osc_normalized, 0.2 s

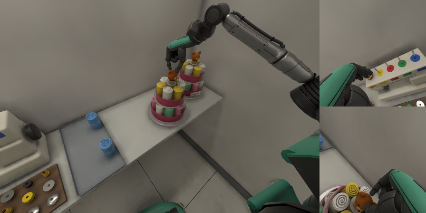R 551 -275 267, 0 1 -100, 87 50 0, 10, tips 15 30 125, 15 65 126, 6 44 75, -10 40 66, -22 39 60. L 353 418 340, 1 0 -100, -86 -51 -1, 96, tips 15 12 123, 21 -106 124, 4 -106 125, -13 -107 122, -28 -104 102. Base. Head -22 38. Camera 138 -32 511, 64 -30 -71, -37 -93 5

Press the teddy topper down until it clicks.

[0.000, -0.004, 0.007, 0.003, 0.009, 0.226, 0.62, -0.003, 0.004, -0.004, 0.003, -0.005, -0.003, 0.000, 0.000, 0.000, 0.000, 0.000, 0.000, 0.000, 0.000, 0.000, 0.000, 0.000, 0.000, 0.000, 0.000, 0.000, -1.00, 0.000, 0.000, 0.000, 0.000, 0.000, 0.000, 0.000, 0.000, 0.000, 0.000, 0.000, 0.000, 0.000, 0.000, 0.000, 0.000, 0.000, 0.000, 0.000, 0.000]
